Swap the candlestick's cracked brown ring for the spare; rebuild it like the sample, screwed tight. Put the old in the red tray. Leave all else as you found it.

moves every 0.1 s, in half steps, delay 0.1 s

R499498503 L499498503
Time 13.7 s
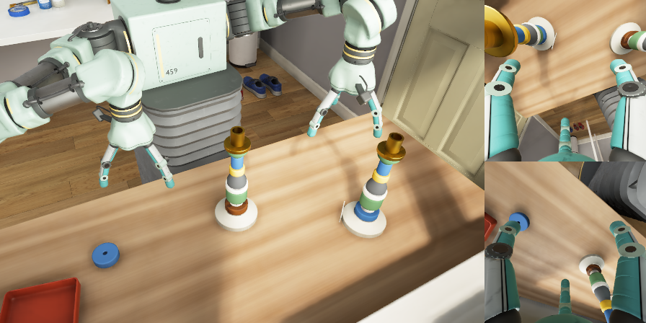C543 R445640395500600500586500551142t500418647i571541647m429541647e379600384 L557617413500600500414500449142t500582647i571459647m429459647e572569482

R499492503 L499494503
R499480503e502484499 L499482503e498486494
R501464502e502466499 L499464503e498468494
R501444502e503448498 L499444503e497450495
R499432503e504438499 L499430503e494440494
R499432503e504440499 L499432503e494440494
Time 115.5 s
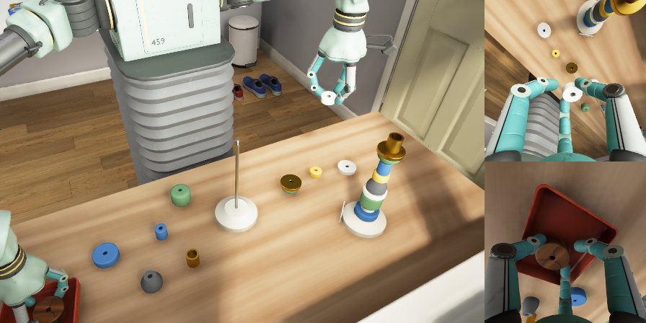C543 R402676333500600500476500597052t500457647i521513644m470518647e361591386 L552606424500600500532500405033t500526647i518489645m478486646e580555489

R499496503500498500500t500498500i502501500m498501500
Rt500497500i503502501m497501500
R501494502t500496500i504503501m496502500
R501476502t500495500i514508502m493504500
R502454503t500498500i514508502
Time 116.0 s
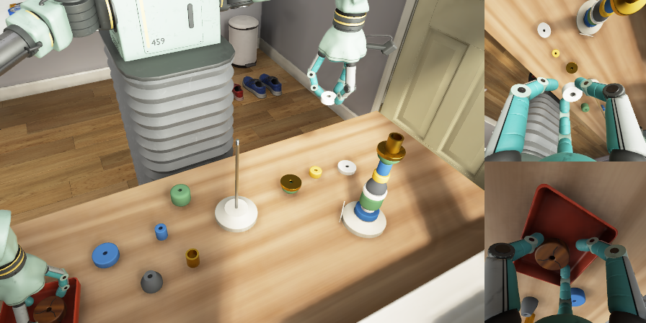C543 R402675333500600500475500597064t500452647i527516645m465521647e361591386 L552606424500600500532500405033t500526647i518489645m478486646e580555489

R505426511t500502500i512506502
R511410524500496500500
R528424549500484500500
R543452575500474500500
R556484595501466502500i501501500
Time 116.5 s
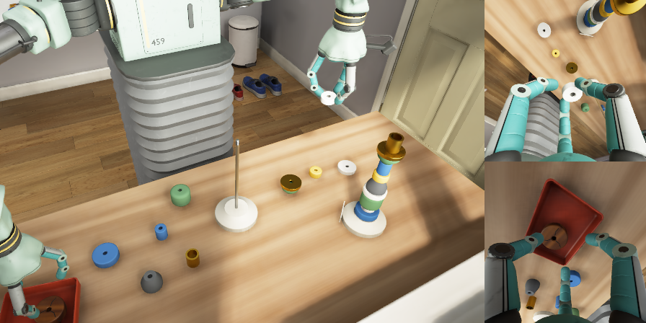C543 R404663337501600499471501596075t500454647i538522647m461523647e358585387 L552606424500600500532500405033t500526647i518489645m478486646e580555489

R562506603501462502500
R564516604501462502500
R563520602500462500500
R555518590500466500500e518506491
R543514572500474500500
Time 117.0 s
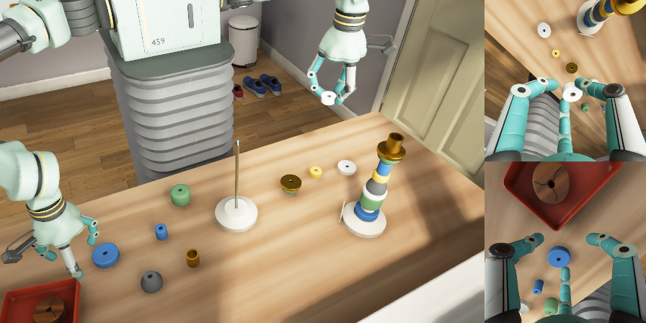C543 R416664355500600499449500586075t500454647i539523647m461523647e356585388 L552606424500600500532500405033t500526647i518489645m478486646e580555489

R527508547502482499500
hold
R505500511
hold
R501498504500500500500
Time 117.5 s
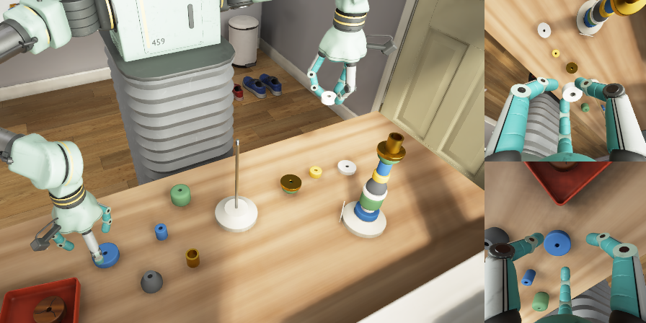C543 R420666363500600500440500580075t500454647i539523647m461523647e357585387 L552606424500600500532500405033t500526647i518489645m478486646e580555489

hold
hold
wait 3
R498510501
R499524503
R498542504
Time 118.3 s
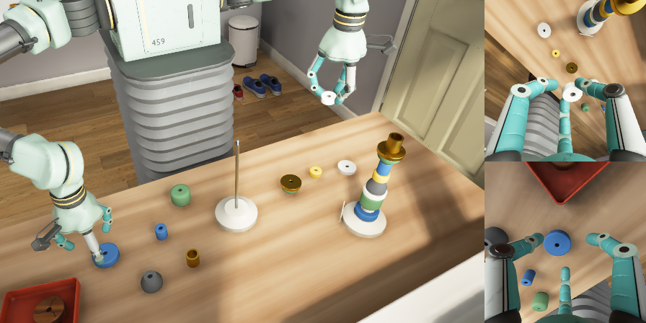C543 R420667363500600500440500580075t500454647i539523647m461523647e357585387 L552606424500600500532500405033t500526647i518489645m478486646e580555489

R499550506
R499548503
R499540503
R499524503
R499512503
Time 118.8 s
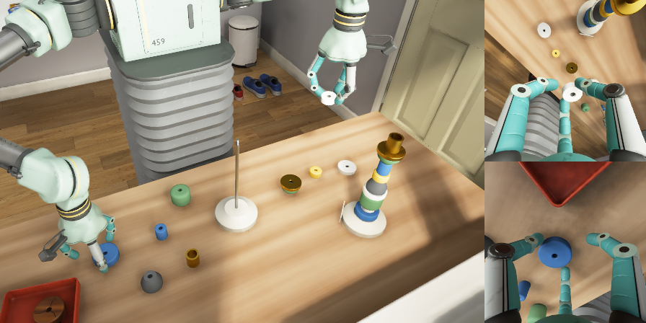C543 R420676363500600500440500580075t500454647i539523647m461523647e359590387 L552606424500600500532500405033t500526647i518489645m478486646e580555489

hold
hold
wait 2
Rt500505500i496497500m504497500
hold
Rt500505500i496497500m504497500
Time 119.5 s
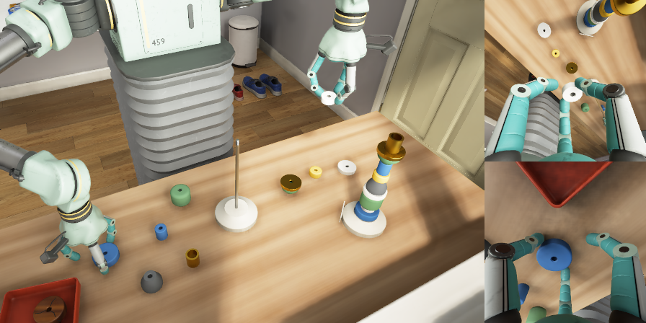C543 R420677363500600500440500580073t500455647i538522647m462522647e359591387 L552606424500600500532500405033t500526647i518489645m478486646e580555489

Rt500505500i495497500m505497500
Rt500501500i499499500m501499500
Rt500504499i495498499m505497499
Rt500507498i492496497m509494497
Rt500508498i491495497m510493497
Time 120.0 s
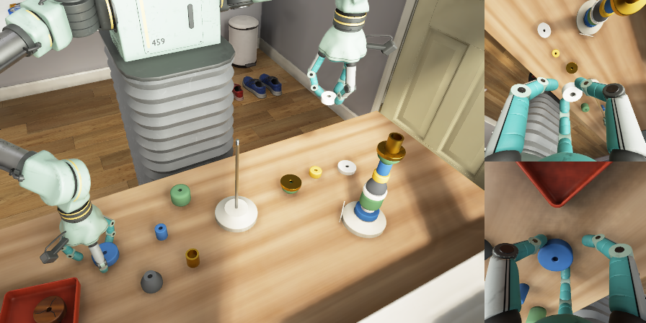C543 R420677363500600500440500580062t500460647i532518646m466521647e359591387 L552606424500600500532500405033t500526647i518489645m478486646e580555489

Rt500510498i492496498m510491497
Rm508490498
hold
Ri499499500m507489498
hold
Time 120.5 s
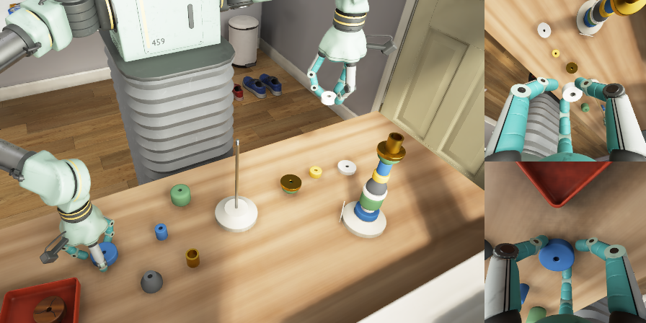C543 R420677363500600500440500580053t500461646i523514644m469522646e359591387 L552606424500600500532500405033t500526647i518489645m478486646e580555489

hold
R499472503
R501444502m507488497
R505406504
R514380507
R534370518
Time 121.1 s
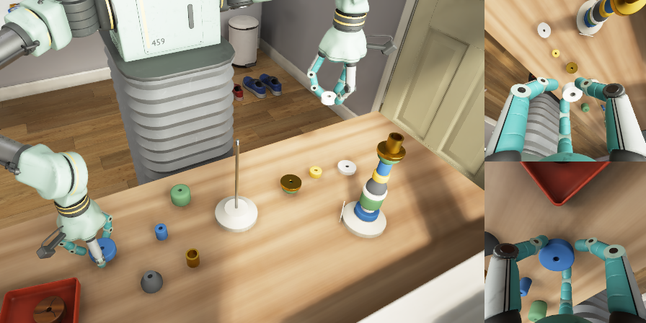C543 R420671363500600500440500580053t500461646i522513644m468521646e358588387 L552606424500600500532500405033t500526647i518489645m478486646e580555489

R557370527
R576378538m506488497
R590382541e568442469
R595386545e580440468
R597388544e584440471
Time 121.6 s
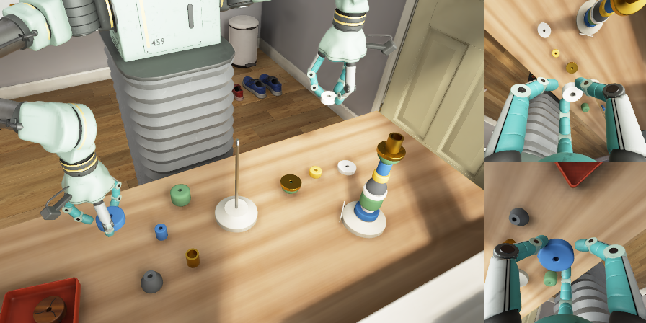C543 R431647368500600500440500580053t500461646i522513644m468521646e363577384 L552606424500600500532500405033t500526647i518489645m478486646e580555489

R596390547e589440474
R595390545
R596390547
R598390545
R602398548
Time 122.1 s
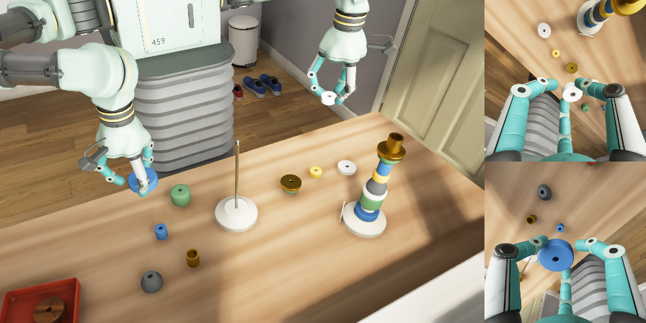C543 R451624377500600500440500580053t500461646i522513644m467521646e383563379 L552606424500600500532500405033t500526647i518489645m478486646e580555489

R608408550
R618430554
R627452557
R632478561
R632494561
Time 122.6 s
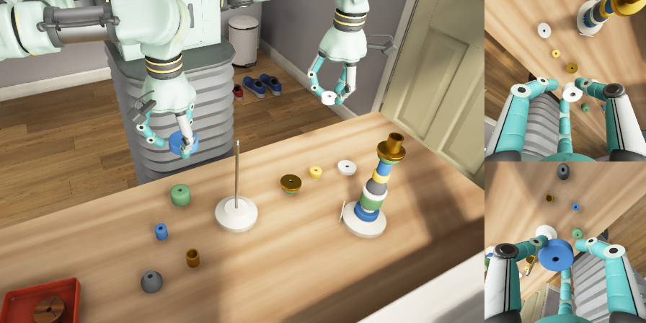C543 R471610386500600500440500580053t500461646i522513644m467521646e401555379 L552606424500600500532500405033t500526647i518489645m478486646e580555489

R615504553
R594504543
R559502528
R530500516
hold
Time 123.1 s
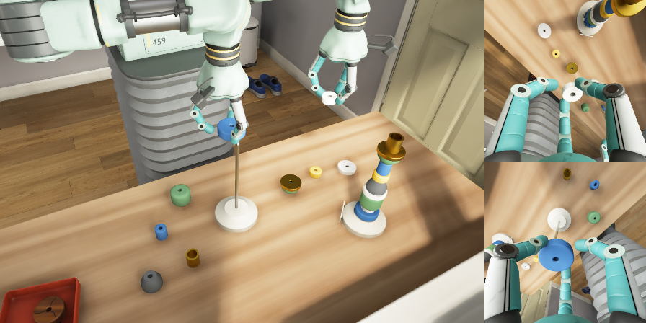C543 R493610396499600500440500580053t500461646i522513644m467521646e424554383 L553606424500600500532500405033t500526647i518489645m478486646e580555489

L496496501
hold
hold
hold
hold
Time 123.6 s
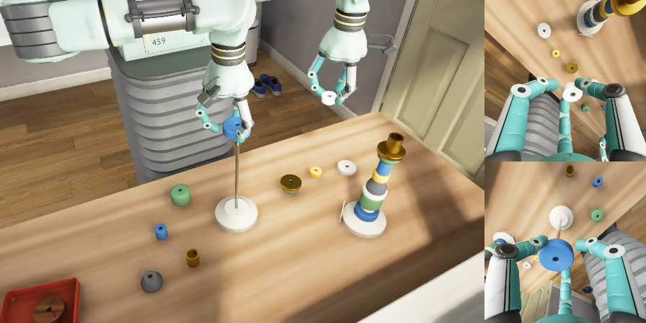C543 R494610396500600500440500580053t500461646i522513644m467521646e425554383 L552606424500600500532500405033t500526647i518489645m478486646e580554489

R494498502
hold
hold
R496498501
hold
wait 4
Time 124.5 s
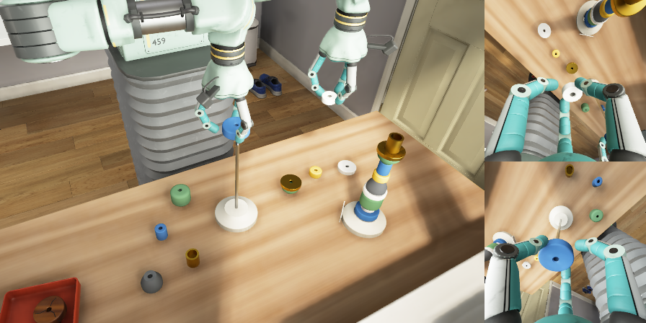C543 R494610396500600500440500580053t500461646i522513644m467521646e425554383 L553606424500600500532500405033t500526647i518489645m478486646e580554489

R499506498
R502514496
R502520496
R502520499
R498522501m506488497
R497524502
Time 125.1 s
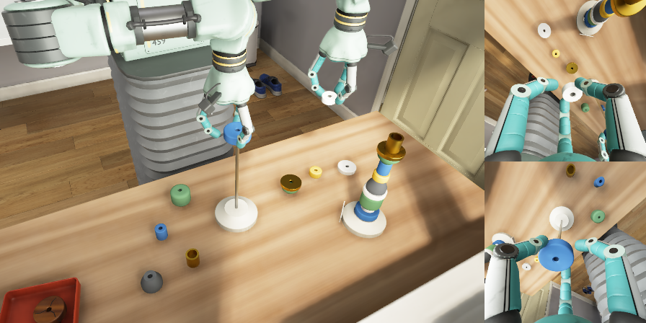C543 R495613396500600500440500580053t500461646i522513644m467521646e426556382 L553606424500600500532500405033t500526647i518489645m478486646e580554489

R497532502
R496540501499502496500
R494552499501502487500
R493560500502500474500
R493562500504500466500
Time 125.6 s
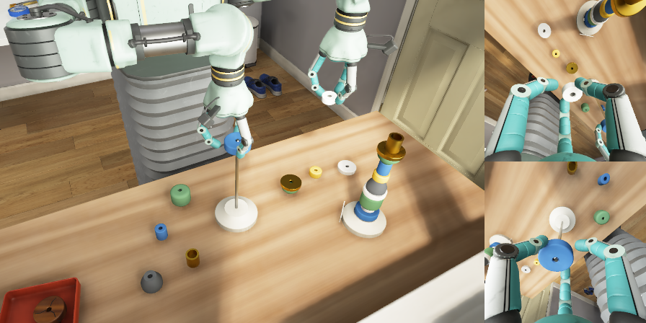C543 R495621396503600500441501581054t500461646i522513644m466520646e425561381 L553606424500600500532500405033t500526647i518489645m478486646e580554489

R491564501504500459500
R493564500504500459500
R493566500504500459500
R494570502503500469500
R496576501
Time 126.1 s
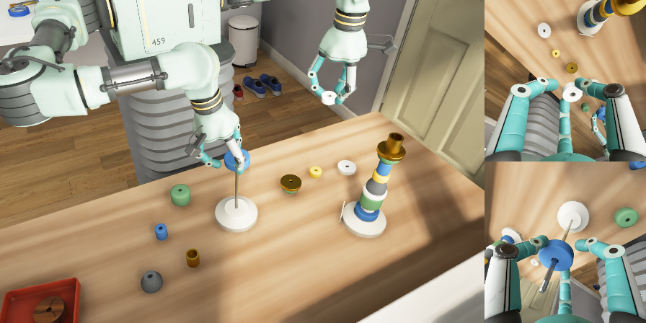C543 R495634396528596503443514581054t500462646i522513644m466520646e411578377 L552606424500600500532500405033t500526647i518489645m478486646e580554489

R497582502501500490500m509489497
R498588501
R498592501
R498594501
R497594502
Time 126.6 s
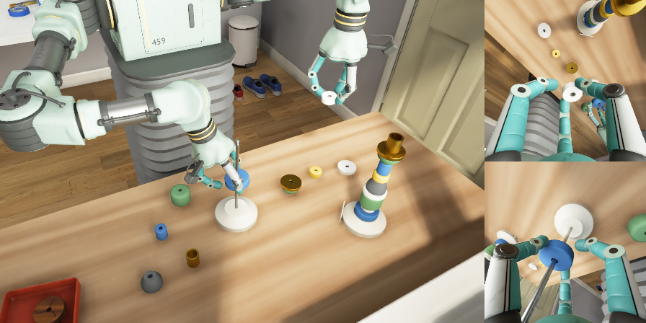C543 R495651396534594504444517581053t500462646i522513644m466520646e406592377 L553606424500600500532500405033t500526647i518489645m478486646e580555489

R497592502
R498582501
R498572501
R498554501
R498538501
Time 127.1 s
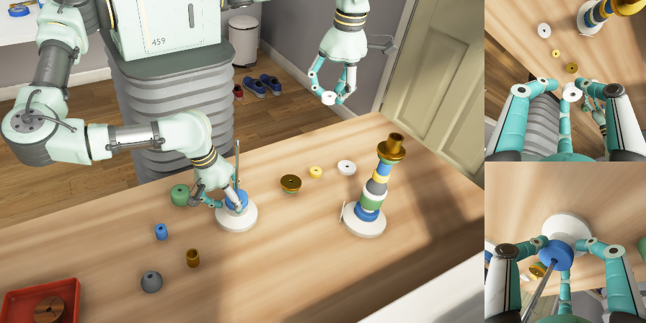C543 R495668396534594504444517581053t500462646i522513644m466520646e406604380 L552606424500600500532500405033t500526647i518489645m478486646e580554489

R498520501
hold
hold
R498502501
hold
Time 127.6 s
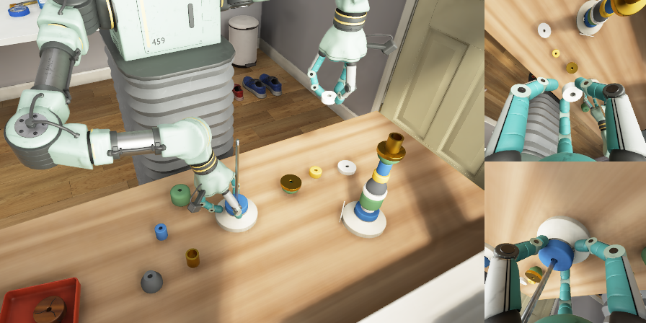C543 R495671396534594503444517581053t500462646i522513643m466520646e406607381 L552606424500600500532500405033t500526647i518489645m478486646e580554489

hold
R498502501500502500500t500504499m505494499 L477500491
Rt500499500m501500500 L453502481
Rt500498500i501501500m499501500 L420506462
Rt500497500i503502501m498501500 L395508450
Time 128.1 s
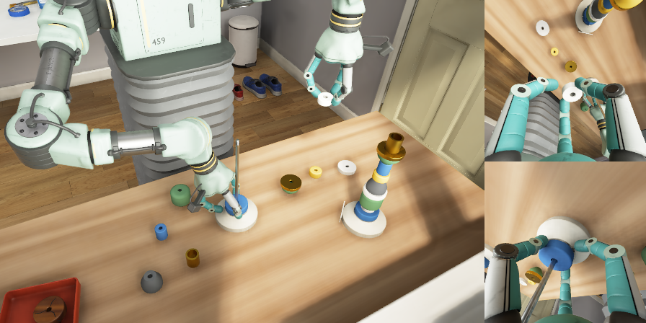C543 R494671395534594503444517581054t500461647i521513643m465521647e406607381 L549606423500600500533500405033t500526647i518489645m478486646e580555487

Rt500497500i505503501m496501500 L377510442
R497496502t500493500i514508503m493503500 L369510441
R484484501t500485500i529516503m486507500 L366510440
R466470499i535519502 L366510440
R440450497i526514500m493504500 L366510440
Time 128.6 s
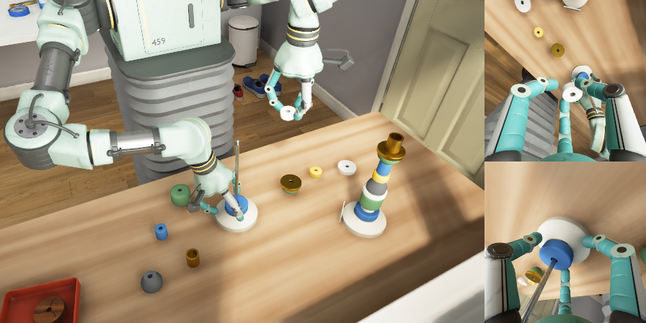C543 R494671395534594503444517581084t500448647i539523646m454526647e406606380 L526608411500600500532500405033t500526647i518489645m478486646e570555468

R415438494t500497500i506503500m498501500 L369510441
R395446501501498504500i496498501 L385508450
R381462509501498512500 L407506458
R389482528498500523500 L440504475
R402496548496500534500
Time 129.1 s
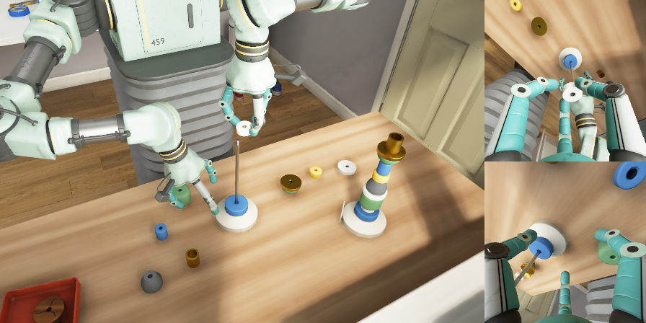C543 R476662395531595503443516581099t500443647i551529646m450528647e391600379 L503611400500600500532500405033t500526647i518489645m478486646e555556450

R418506562496500541500
R431510565496500544500
R442510558497500538500
R452508547497500531500
R468504531497500521500
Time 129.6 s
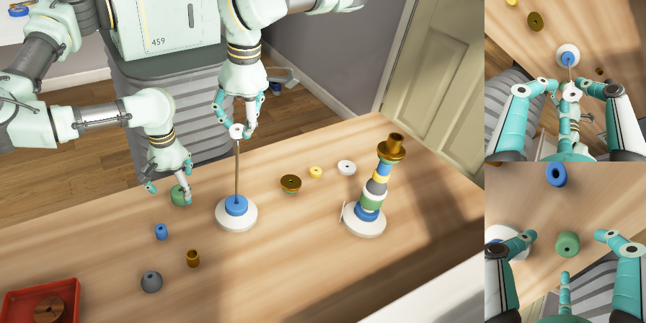C543 R459664406505600500441503581099t500443647i550529647m450528647e393594378 L501611399500600500532500405033t500526647i518489645m478486646e552556448

hold
hold
hold
hold
hold
hold
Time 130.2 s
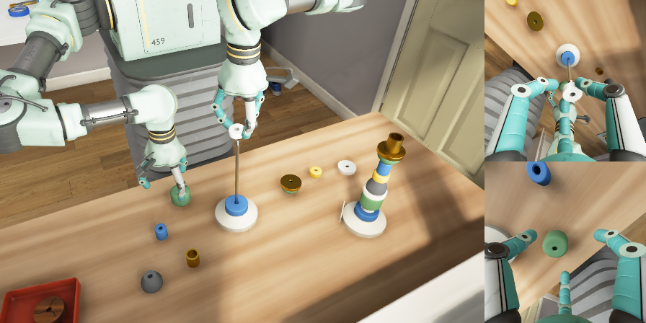C543 R457664408500600500441500581099t500443647i550529647m450528647e395594377 L501611399500600500532500405033t500526647i518489645m478486646e552556448

R502498503
R505498504 L502496503
hold
hold
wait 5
R501520502t500507500i493496500m507496500 L499506503
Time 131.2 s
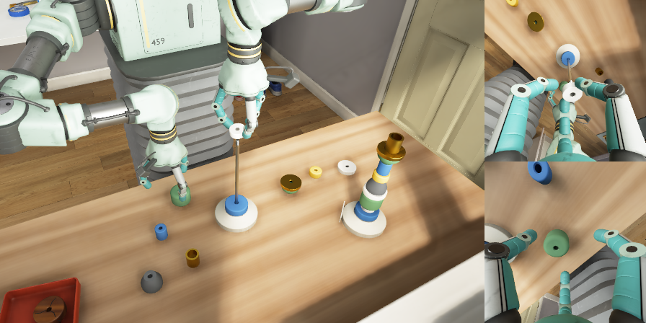C543 R457664408500600500441500581099t500443647i550529647m450528647e396594377 L501611399500600500532500405033t500526647i518489645m478486646e552556448

R501542502502500499500t500511500i490494500m510494500 L498514501
R501558502i490494500m510494500 L498518501
R501556502t500507500i490494500m510494500 L498520501
R500538500t500511500i490494500m511494500 L499520503
R499520503t500511500i490494500m510494500 L501524504
